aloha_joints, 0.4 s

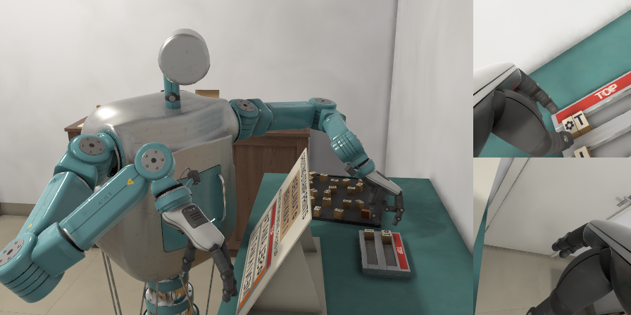R joints 66 51 -35 132 55 -107 55, 468 -239 176, 0 0 -100, 100 0 0, 96, tips 15 -12 123, 21 106 124, 4 106 125. L joints 71 80 -70 126 44 -74 94, 484 380 66, 12 -16 -98, -78 -62 0, 17, tips 15 -24 124, 15 -70 125, 6 -43 73. Torso joints 260. Base. Camera 1032 -710 650, -68 66 -32, 71 71 -3
[1.236, 1.397, -1.223, 2.193, 0.771, -1.289, 1.644, 0.18, 0.015, -0.024, 0.124, 0.015, -0.070, 0.125, 0.006, -0.043, 0.073, 1.150, 0.883, -0.612, 2.296, 0.966, -1.859, 0.962, 1.00, 0.015, -0.012, 0.123, 0.021, 0.106, 0.124, 0.004, 0.106, 0.125, 0.260, 0.000, 0.000, 0.000]

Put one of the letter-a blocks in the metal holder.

[1.194, 1.584, -1.220, 2.291, 0.785, -1.377, 1.806, 0.18, 0.015, -0.024, 0.124, 0.015, -0.069, 0.125, 0.006, -0.044, 0.074, 1.150, 0.883, -0.612, 2.297, 0.966, -1.860, 0.962, 1.00, 0.015, -0.012, 0.123, 0.021, 0.106, 0.124, 0.004, 0.106, 0.125, 0.260, 0.000, 0.000, 0.000]
